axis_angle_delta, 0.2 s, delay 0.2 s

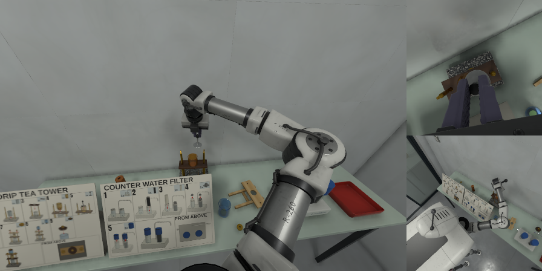R 793 43 337, 36 -4 -93, -10 -99 0, 13. Base. Camera 258 2 702, 82 2 -57, 2 -100 0

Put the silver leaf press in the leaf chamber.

position: -0.3 3.0 -5.1; rotation: 0.25 0.23 0.94 0.9; gripper: 0.0
base: 0.0 0.0 0.0
